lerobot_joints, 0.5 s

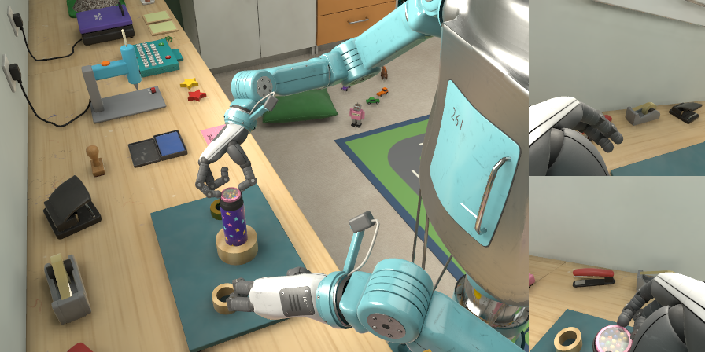R joints 26 43 -26 105 68 -53 29, 492 -165 923, -11 64 -76, 99 17 0, 20, tips 17 22 107, 17 69 108, 6 44 67. L joints 16 28 -18 124 41 -62 58, 467 93 977, 6 -77 -64, -100 -8 0, 60, tips 15 -10 125, 21 -85 126, 4 -85 125. Torso joints 331. Base. Camera 523 552 1536, -11 -77 -62, -98 18 -6
{"right_j1.pos": 26.5, "right_j2.pos": 43.1, "right_j3.pos": -26.3, "right_j4.pos": 105.0, "right_j5.pos": 68.2, "right_j6.pos": -52.9, "right_j7.pos": 29.4, "right_grip.pos": 21, "right_thumb_x.pos": 16.9, "right_thumb_y.pos": 21.5, "right_thumb_z.pos": 107.0, "right_index_x.pos": 16.9, "right_index_y.pos": 69.1, "right_index_z.pos": 107.9, "right_middle_x.pos": 6.2, "right_middle_y.pos": 43.7, "right_middle_z.pos": 67.3, "left_j1.pos": 16.5, "left_j2.pos": 27.9, "left_j3.pos": -18.4, "left_j4.pos": 124.2, "left_j5.pos": 40.6, "left_j6.pos": -61.5, "left_j7.pos": 57.8, "left_grip.pos": 63, "left_thumb_x.pos": 15.1, "left_thumb_y.pos": -9.5, "left_thumb_z.pos": 124.6, "left_index_x.pos": 21.1, "left_index_y.pos": -84.5, "left_index_z.pos": 125.7, "left_middle_x.pos": 4.2, "left_middle_y.pos": -84.9, "left_middle_z.pos": 125.3, "t1.pos": 331.4, "forward.pos": 0.0, "left.pos": 0.0, "turn_left.pos": 0.0}

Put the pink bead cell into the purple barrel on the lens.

{"right_j1.pos": 26.5, "right_j2.pos": 43.1, "right_j3.pos": -26.3, "right_j4.pos": 105.0, "right_j5.pos": 68.2, "right_j6.pos": -53.0, "right_j7.pos": 29.4, "right_grip.pos": 29, "right_thumb_x.pos": 15.9, "right_thumb_y.pos": 14.9, "right_thumb_z.pos": 108.0, "right_index_x.pos": 15.9, "right_index_y.pos": 77.7, "right_index_z.pos": 108.0, "right_middle_x.pos": 6.2, "right_middle_y.pos": 43.7, "right_middle_z.pos": 70.3, "left_j1.pos": 16.5, "left_j2.pos": 27.9, "left_j3.pos": -18.4, "left_j4.pos": 124.2, "left_j5.pos": 40.6, "left_j6.pos": -61.6, "left_j7.pos": 57.8, "left_grip.pos": 63, "left_thumb_x.pos": 15.3, "left_thumb_y.pos": -9.1, "left_thumb_z.pos": 124.6, "left_index_x.pos": 21.1, "left_index_y.pos": -84.8, "left_index_z.pos": 125.7, "left_middle_x.pos": 4.1, "left_middle_y.pos": -84.7, "left_middle_z.pos": 125.3, "t1.pos": 331.4, "forward.pos": -0.1, "left.pos": 0.2, "turn_left.pos": 0.0}
